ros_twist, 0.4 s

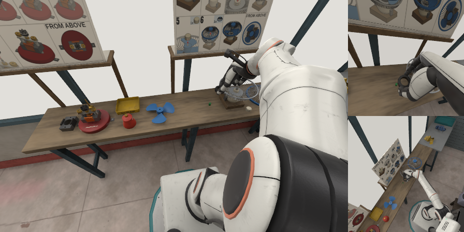R 498 -187 957, 17 27 -95, 84 -53 0, 28, tips 21 32 176, 21 99 178, 9 63 89, -14 59 80, -31 59 73. Base. Camera 15 143 1369, 63 -10 -77, -16 -99 0

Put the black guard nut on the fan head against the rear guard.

twist: {linear: {x: -0.005, y: -0.216, z: 0.044}, angular: {x: 0.01, y: 0.00, z: -0.65}}
gripper: {position: 0.013}
thumb: {thumb_x: 0.000, thumb_y: 0.000, thumb_z: 0.000}
index: {index_x: 0.000, index_y: 0.000, index_z: 0.000}
middle: {middle_x: 0.000, middle_y: 0.000, middle_z: 0.000}
ring: {ring_x: 0.000, ring_y: 0.000, ring_z: 0.000}
little: {little_x: 0.000, little_y: 0.000, little_z: 0.000}
cmd_vel: {linear: {x: 0.000, y: 0.000}, angular: {z: 0.000}}
